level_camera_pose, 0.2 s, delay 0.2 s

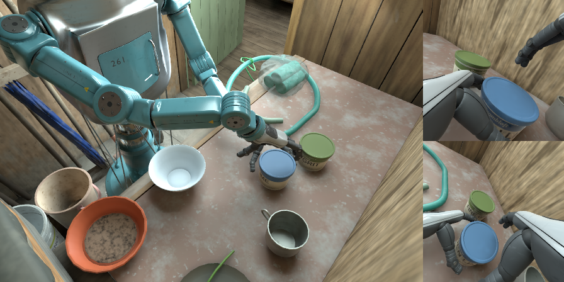R 157 619 484, 0 100 4, 100 0 0, 96, tips 15 -31 111, 21 124 112, 4 125 113. L 192 704 509, 16 42 -89, -99 0 -17, 96, tips 15 21 118, 21 -110 121, 4 -110 123. Camera 1546, 0 75 66, 100 0 0
R539655371500600504600500500096t500500500i500500500m500500500 L548676377516542411401500483096t500500500i500500500m500500500

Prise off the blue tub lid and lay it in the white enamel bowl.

R540655371500600504600500500096 L548678375516542411401500483096t500493505i500506503m500508502
